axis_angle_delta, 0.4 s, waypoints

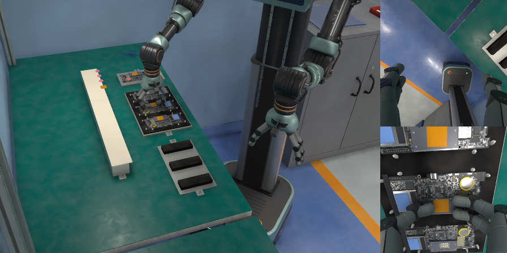R 291 -365 11, 0 0 -100, 77 -64 0, 26, tips 0 -22 130, 12 21 130, -12 21 130. L 514 216 202, 0 0 -100, 0 -100 0, 126, tips 0 75 145, 12 -74 147, -12 -74 147. Base. Camera 1459 432 1004, -70 -37 -61, -49 87 4

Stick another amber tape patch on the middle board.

right position: -0.2 0.0 0.0; rotation: -0.53 -0.79 0.30 0.1; gripper: 2.7; thumb: 0.0 -0.1 0.0; index: 0.0 0.0 0.0; middle: 0.0 0.0 0.1
left position: 0.0 0.0 0.0; rotation: 0.88 -0.47 0.02 0.1
base: 0.0 0.0 0.0
